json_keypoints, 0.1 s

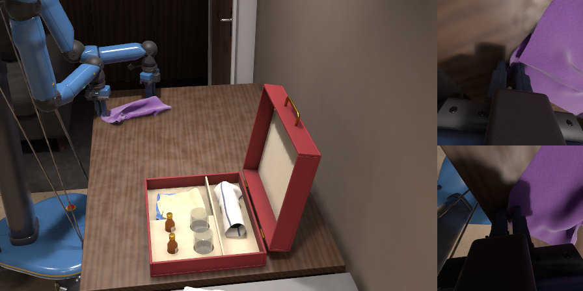R 282 84 13, 4 -1 -100, 97 -25 4, 12. L 506 214 13, -2 -3 -100, -58 -81 3, 16. Base. Camera 338 -2077 1172, 18 83 -53, 98 -20 1
{"right": {"points": [276.8, 85.2, 132.8, 266.1, 88.4, 12.2, 297.3, 80.2, 13.6]}, "left": {"points": [508.1, 217.6, 132.8, 495.4, 199.8, 13.5, 516.2, 228.9, 12.3]}, "base": [0.0, 0.0, 0.000]}

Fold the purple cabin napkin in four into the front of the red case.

{"right": {"points": [278.6, 84.2, 129.6, 269.2, 87.0, 9.1, 297.8, 79.5, 10.3]}, "left": {"points": [507.8, 217.0, 128.6, 496.0, 200.8, 9.2, 514.6, 226.6, 8.1]}}
